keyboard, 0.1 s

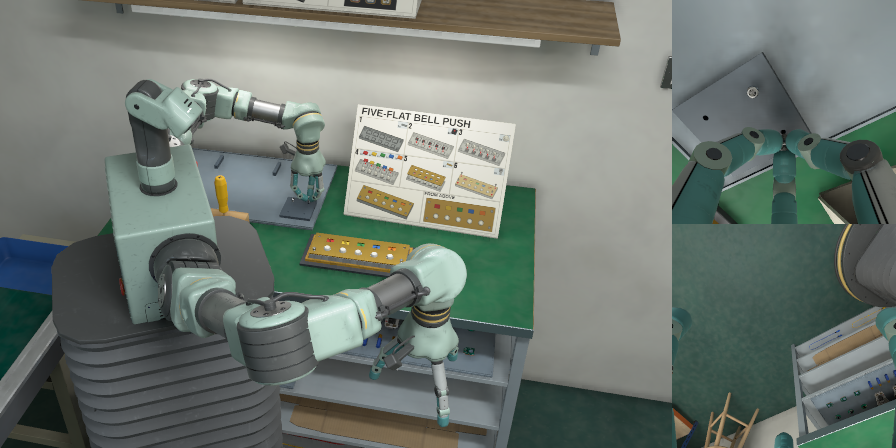R 147 977 872, 0 100 0, -30 0 96, 142, tips 0 -82 147, 71 41 147, -71 41 147. L -72 1211 1750, 0 100 0, 22 0 98, 4, tips 0 11 146, 9 -5 146, -9 -4 146. Base. Camera 1254, 0 60 80, 100 0 0

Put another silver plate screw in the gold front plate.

L> d14 r7 s12 x4
